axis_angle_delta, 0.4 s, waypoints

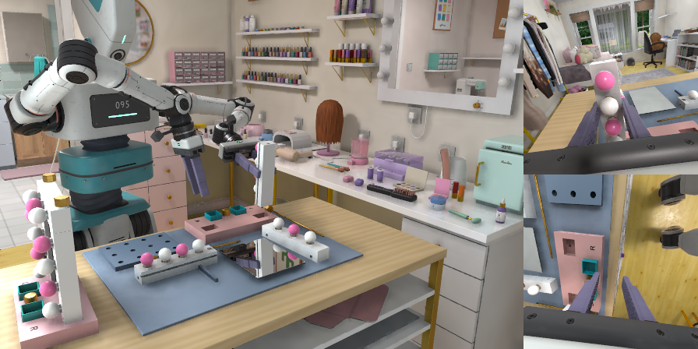R 391 83 100, 20 14 -97, -93 33 -15, 47. L 547 195 164, 92 -27 -27, -29 -96 -2, 43. Base. Camera 1336 -791 503, -61 75 -27, 78 63 1

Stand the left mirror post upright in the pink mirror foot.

right rotation: 0.68 0.74 -0.01 0.1
left position: -0.2 -1.4 -1.8; rotation: -0.47 -0.87 0.17 5.7; gripper: 3.2
base: 0.0 0.0 0.0
